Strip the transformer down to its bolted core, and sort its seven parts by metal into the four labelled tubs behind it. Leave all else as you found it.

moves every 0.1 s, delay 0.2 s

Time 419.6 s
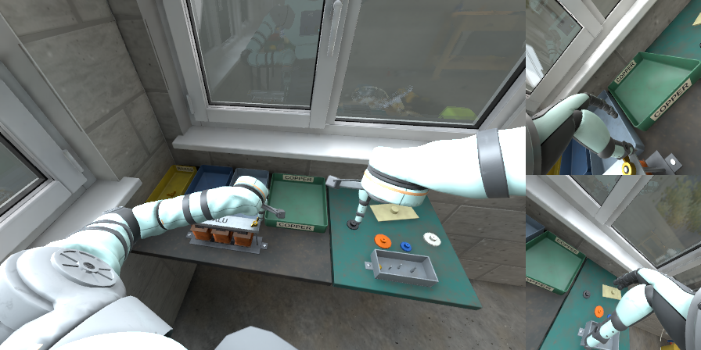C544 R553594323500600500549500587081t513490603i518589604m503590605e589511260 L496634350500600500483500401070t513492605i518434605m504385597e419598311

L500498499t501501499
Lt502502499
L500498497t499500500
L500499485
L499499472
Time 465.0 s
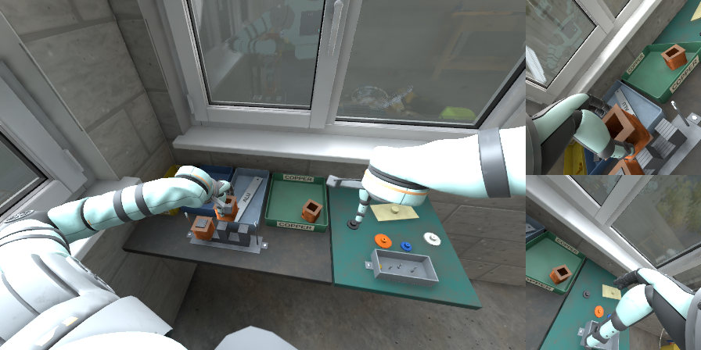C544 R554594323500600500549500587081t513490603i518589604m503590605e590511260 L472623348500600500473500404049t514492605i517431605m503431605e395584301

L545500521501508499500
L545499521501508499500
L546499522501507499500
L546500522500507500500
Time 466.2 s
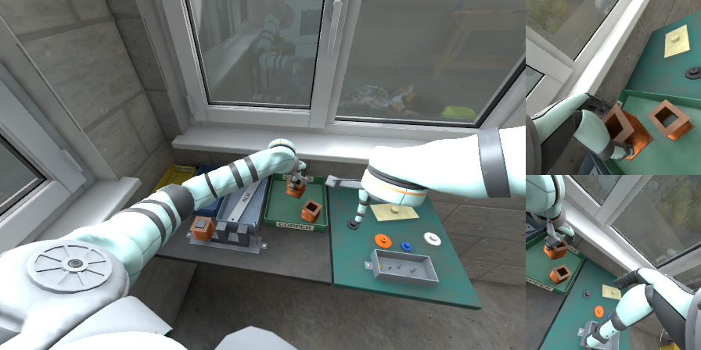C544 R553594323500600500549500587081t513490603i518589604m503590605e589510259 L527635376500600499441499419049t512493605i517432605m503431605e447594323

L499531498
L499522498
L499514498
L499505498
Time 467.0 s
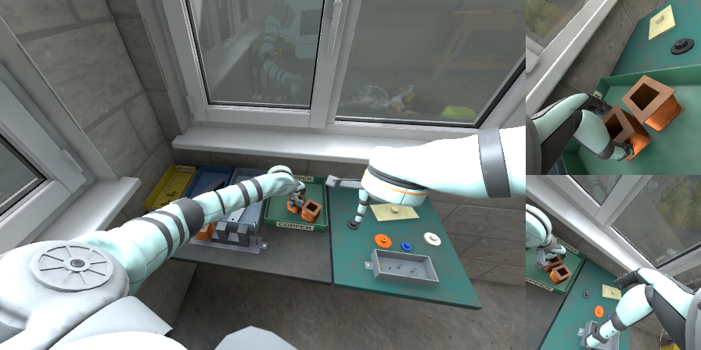C544 R553594323500600500549500587081t513490603i518589604m503590605e589510259 L527658377500600500437500422049t512493604i517432605m503431605e452600318

L500499499t501476496i500515498m500510498
Lt500493500i500504500m500503500
Lt500501500i500499500m500499500
Lt500501500i500498500m500498500
Lt500501500i500498500m500498500
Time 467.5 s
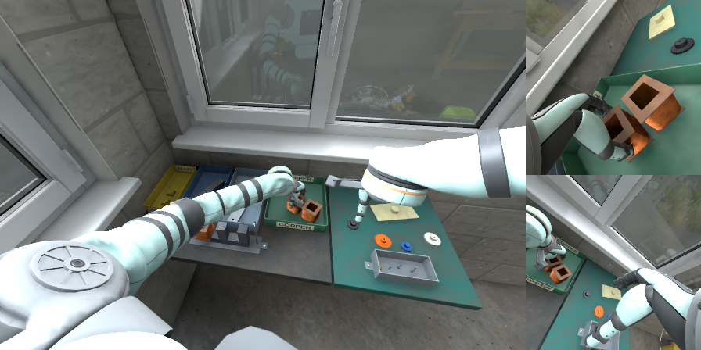C544 R553594323500600500549500587081t513490603i518589604m503590605e589510259 L527658377500600500437500423050t512494604i517431606m503431605e452600318

Lt500501500i500498500m500497500
Lt500505500i500494500m500494500
Lt500503500i500496500m500497500
L500492498t501505500i500492500m500493500
L500482498t501504500m500494500
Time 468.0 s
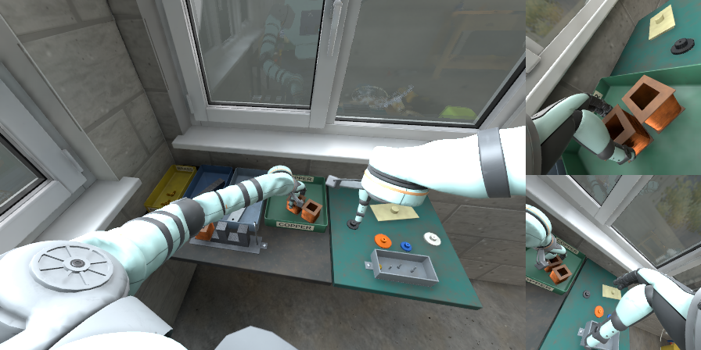C544 R553594323500600500549500587081t513490603i518589604m503590605e589511260 L527658377500600500437500422059t512498604i518426606m503426605e452600318

L500470498500498500500
L498459498500495500500t500501500
L487461494500492500500
L471471488500491500500
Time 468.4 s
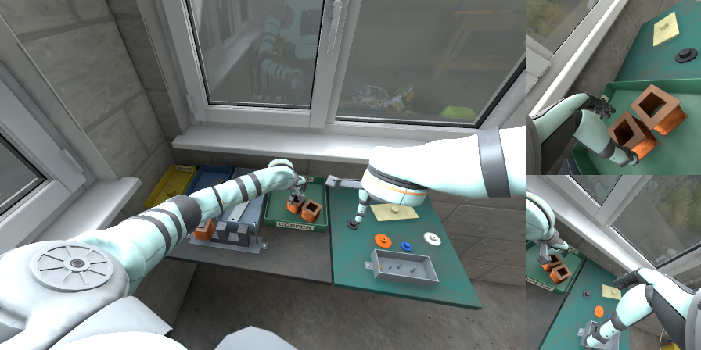C544 R553594323500600500549500587081t513490603i518589604m503590605e589511260 L527648377500600500439500421070t513503604i518420606m503420605e450599319

L460483483500492500500
L454493482500493500500e457500490
L452498481499493500500
L453499481499493500500
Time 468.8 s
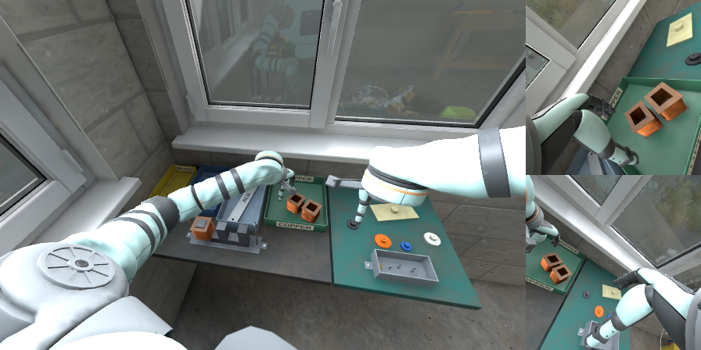C544 R553594323500600500549500587081t513490603i518589604m503590605e589511260 L514638372500600501449501414070t513502604i518420606m503419605e438598318

L454500481500493501500
L454500481500493501500
L453500481499493501500
L453500481499492500500
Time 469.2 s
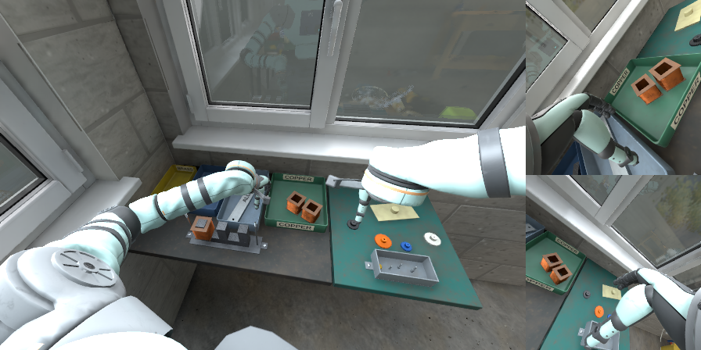C544 R553594323500600500549500587081t513490603i518589604m503590605e590511260 L493638364500600501459501409070t513502604i518420606m503419605e418597311

L453500481499492500500
L453499481500493501500
L453499481500493501500
L454500481499493500500
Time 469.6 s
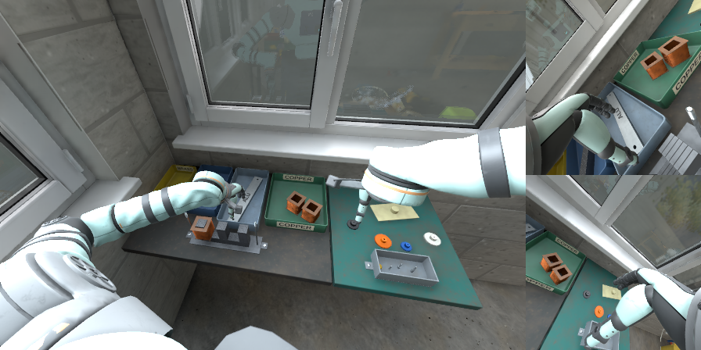C544 R553594323500600500549500587081t513490603i518589604m503590605e590511260 L473638356501600501469501405070t513502604i518420606m503419605e401592301

L456503482499493500500
L458508483500493501500
L470516488500495501500
L486523494
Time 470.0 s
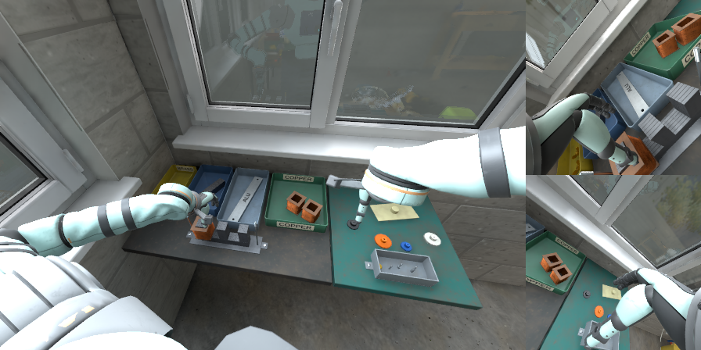C544 R553594323500600500549500587081t513490603i518589604m503590605e590511260 L452639348501600500480500402070t513502604i518420606m503419605e386582288

L497523497500499501500
L500517499
L501509499
hold
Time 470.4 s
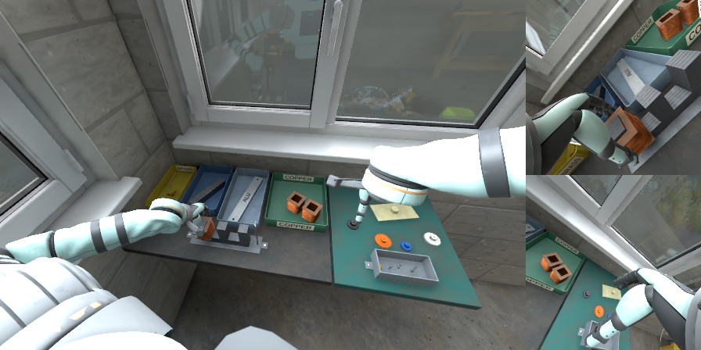C544 R554594323500600500549500587081t513490603i518589604m503590605e590511260 L446649346500600500483500401070t513502604i518420606m503419605e384584281

hold
hold
Lt500499500i500499500
Lt500495500i500504500m500505500
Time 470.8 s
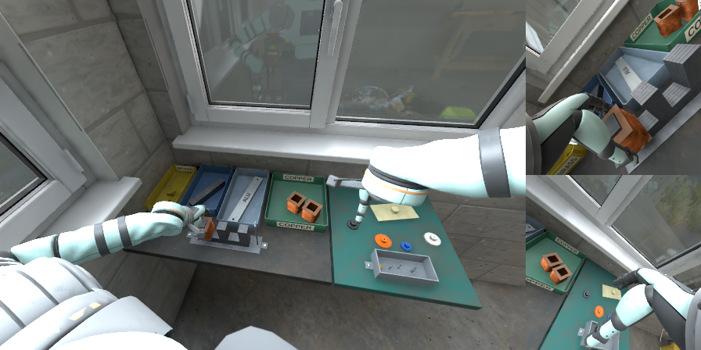C544 R553594323500600500549500587081t513490603i518589604m503590605e590511260 L446651346500600500483500401070t513502604i518420606m503419605e385586280

Lt500495500i500504500
Lt500495500
Lt500495500i500504500m500505500
Lt500495500m500505500
Lt500495500i500504500m500505500
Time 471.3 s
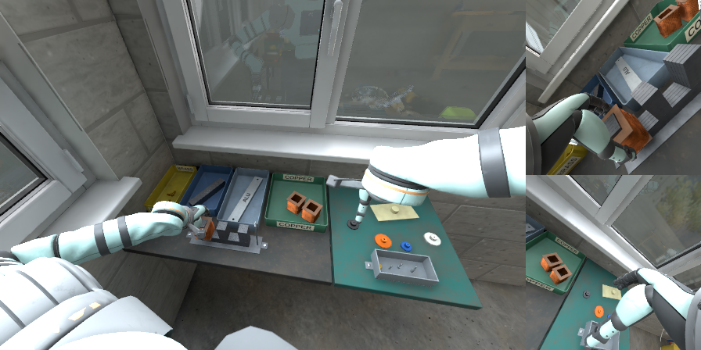C544 R553594323500600500549500587081t513490603i518589604m503590605e590511260 L446651346500600500483500401061t513497604i517423606m503424605e385586280

Lt500495500i500504500m500505500
Lt500501500m500501500
Lt500501500i500504500
Lt500493500m500503500
Lt501478498i500511499m500507499
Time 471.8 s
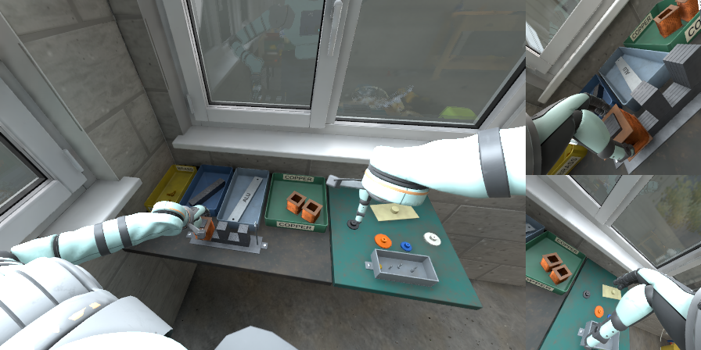C544 R553594323500600500549500587081t513490603i518589604m503590605e590511260 L446651346500600500483500401053t513494605i517428606m503428606e385586280

Lt502466493i500518497m500511497
L500494499t502466492i500520497m500512497
L500486499t502466491i499521496m501513497
L500473499e493480506
L500461499e491471509
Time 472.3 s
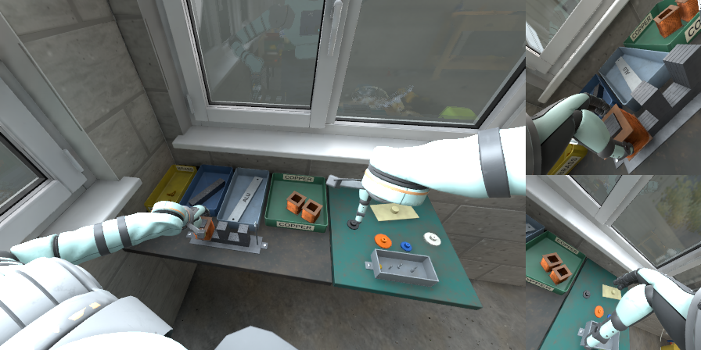C544 R553594323500600500549500587081t513490603i518589604m503590605e590511260 L446650346500600500483500401049t513491605i518430605m503429605e385585280

L502452499500502500500e491464510
L504447501500505500500e492456512
L516456508500507500500e502467522
L533474517500508500500e515492534
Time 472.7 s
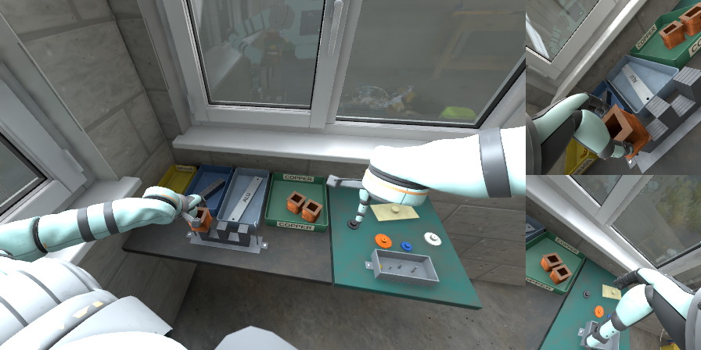C544 R554594323500600500549500587081t513490603i518589604m503590605e590511260 L447635346500600500482500402049t513491605i517430605m504429605e381574283

L542487525500507500500
L545496528501507500500
L546500527501507500500
L547499526500507499500
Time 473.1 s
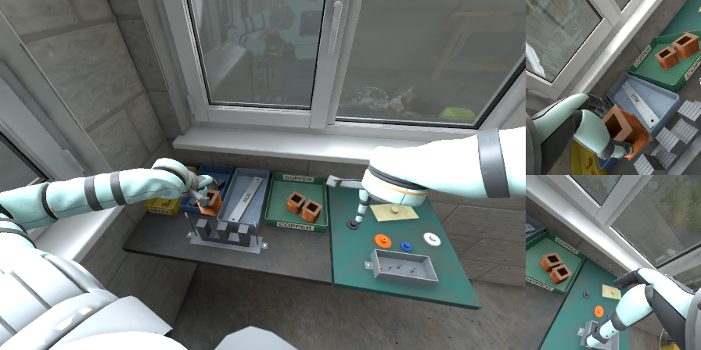C544 R554595323500600500549500587081t513490603i518589604m503590605e590511260 L459623354500600500471500404049t513491605i517430605m504429605e387569297

L547498525500508499500
L547499525501508499500
L547500526501507500500
L547500526501507500500
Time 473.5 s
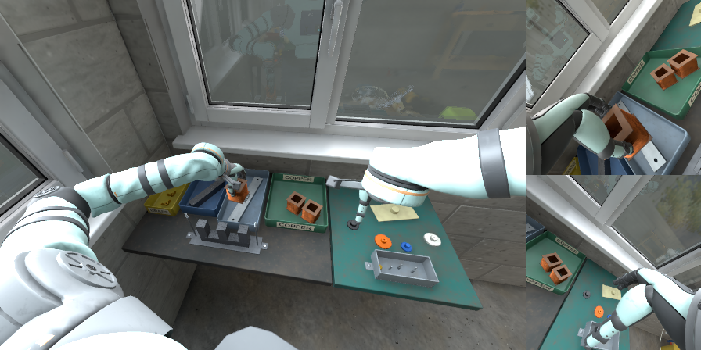C544 R553594323500600500549500587081t513490603i518589604m503590605e590511259 L479624366500600499461499408049t513491605i517430605m504429605e403581311

L547501526501507499500
L546504526501507499500
L541513523501508500500
L535524519501509500500
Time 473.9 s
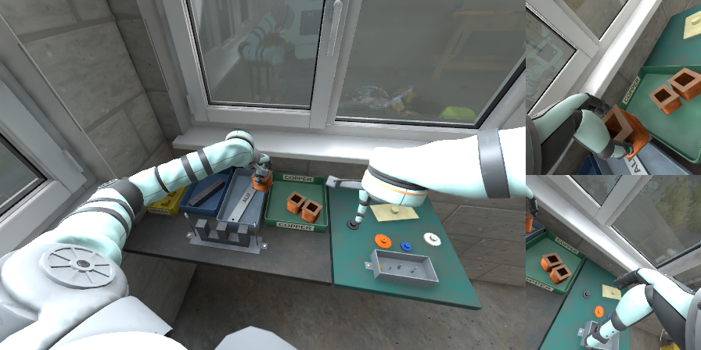C544 R553595323500600500549500587081t513490603i518589604m503590605e590511259 L499625378500600499451499413049t513491605i517430605m504429605e423587321

L524536512501508499500
L510546503501507499500
L501546498501505499500
L499539498
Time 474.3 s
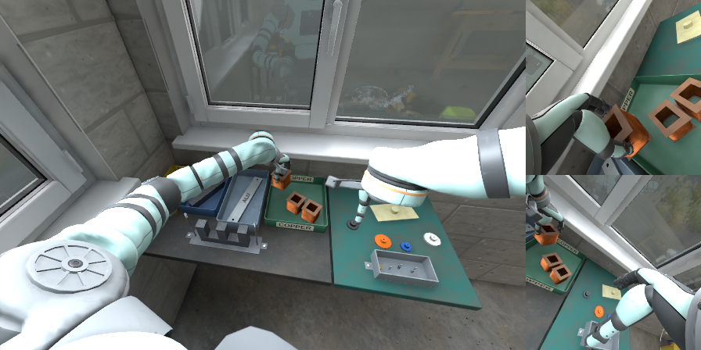C544 R553595323500600500549500587081t513490603i518589604m503590605e589511259 L514637388500600499440499420049t513491605i517430605m504429605e441590324

L499530498
L499521497
L500511497
hold
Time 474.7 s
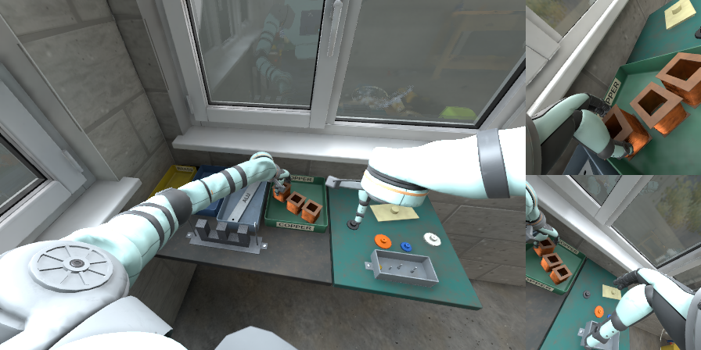C544 R553594323500600500549500587081t513490603i518589604m503590605e589511259 L515654388500600500437500422049t513491605i517430605m504429605e446596321

L500498498
hold
hold
hold
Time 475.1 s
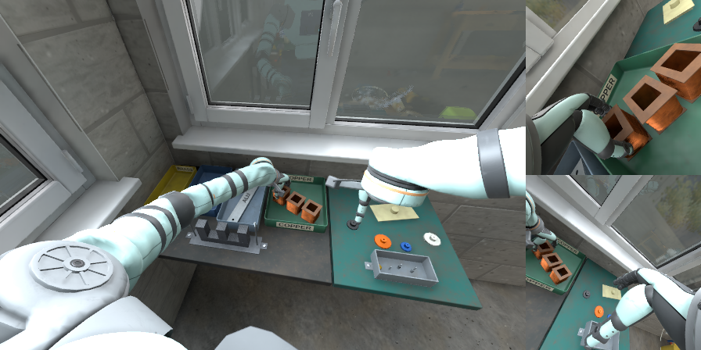C544 R553594323500600500549500587081t513490603i518589604m503590605e589511260 L514658388500600500437500422049t513491605i517430605m504429605e447597321

L500499499t502476496i500515499m500509499
Lt500493500i500504500m500503500
L500499498t500501500i500499500m500499500
Lt500501500i500499500m500499500
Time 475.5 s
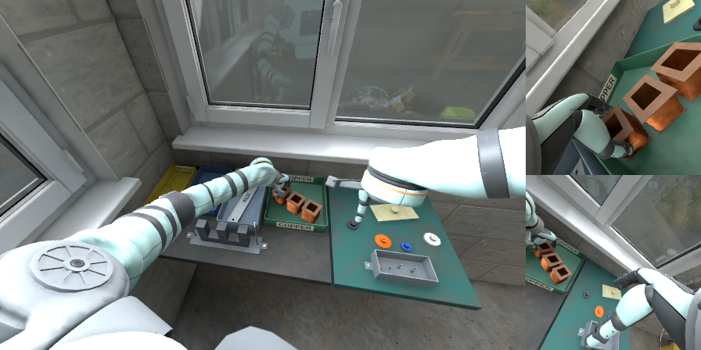C544 R553594323500600500549500587081t513490603i518589604m503590605e589511260 L514658388500600500437500422049t513491605i517429605m503429605e447597321

Lt500501500i500498500m500498500
Lt500502500i500498500m500498500
Lt500507500i500494500m500494500
Lt500508500i500492500m500493500
L501492498t500506500m500493500
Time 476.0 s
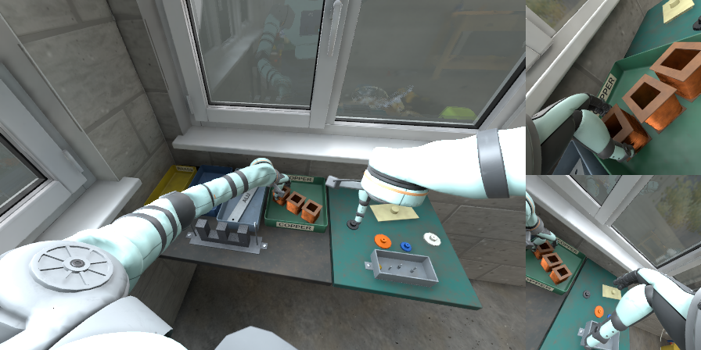C544 R553595323500600500549500587081t513490603i518589604m503590605e589511260 L514659388500600500437500422055t513494605i517426605m503426605e447597321

L500482498t500508500i500491500m500491500
L500470499t500510499i500491499m500490500
L500458499
L499450498
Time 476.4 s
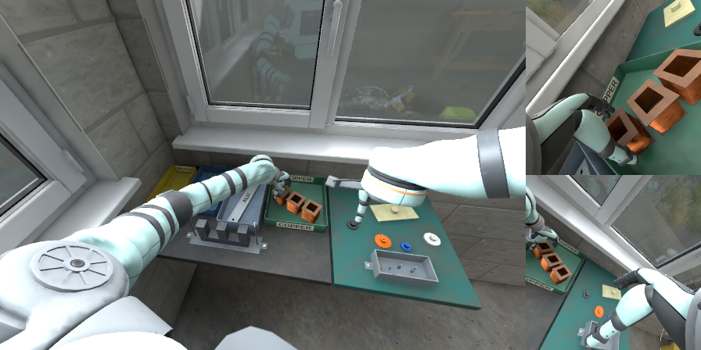C544 R553594323500600500549500587081t513490603i518589604m503590605e589511260 L514654388500600500437500422075t513504605i517416605m503417606e446597321

L497447496
L490450492
L479456486
L470465480
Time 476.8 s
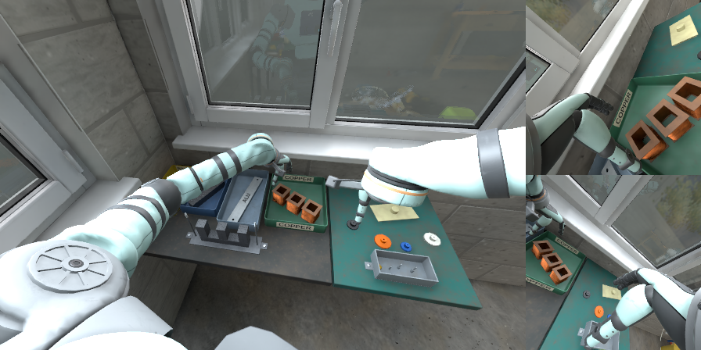C544 R553594323500600500549500587081t513490603i518589604m503590605e589511260 L513632387501600501437501422080t513510603i517412605m503411605e440590324

L464474477
L465482478
L472490482
L483495487499500501500
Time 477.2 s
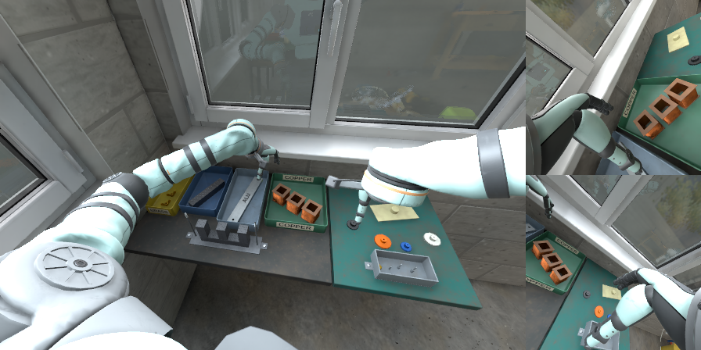C544 R553594323500600500549500587081t513490603i518589604m503590605e589511260 L500619379501600501437501422080t513510603i517412605m503411605e424584323

L493497494
hold
hold
hold
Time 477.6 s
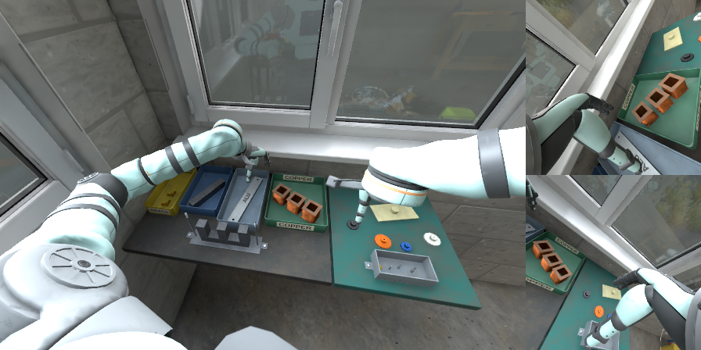C544 R553594323500600500549500587081t513490603i518589604m503590605e590511260 L493617375500600500437500422080t513510603i517412605m503411605e415581320

hold
L500498498
hold
hold
hold
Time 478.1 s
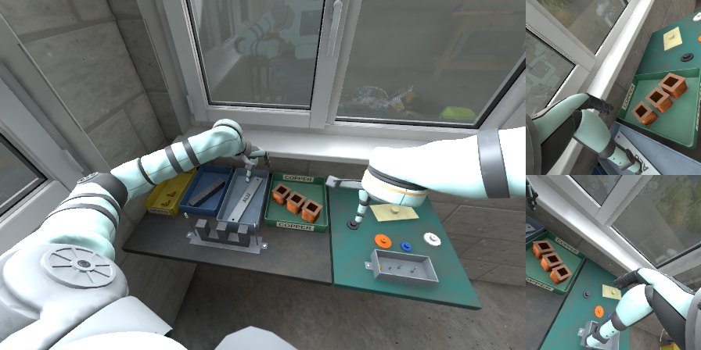C544 R553594323500600500549500587081t513490603i518589604m503590605e590511260 L493617375500600500437500422080t513510603i517412605m503411605e415581320

hold
hold
hold
hold
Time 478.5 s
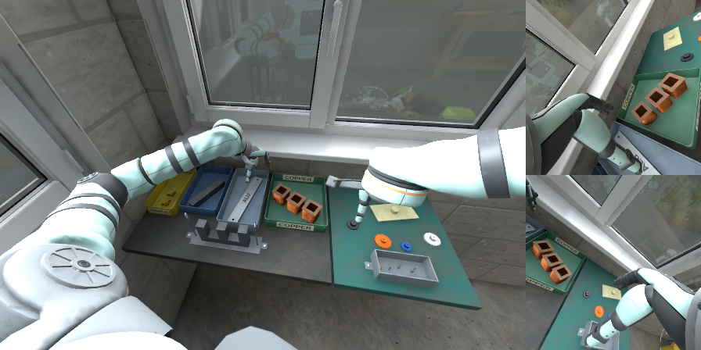C544 R553594323500600500549500587081t513490603i518589604m503590605e590511260 L493617375500600500437500422080t513510603i517412605m503411605e415581320

hold
hold
hold
hold
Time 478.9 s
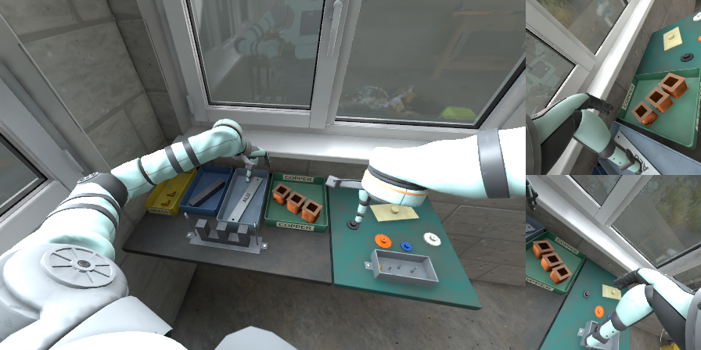C544 R553594323500600500549500587081t513490603i518589604m503590605e590511260 L493617375500600500437500422080t513510603i517412605m503411605e415581320

done
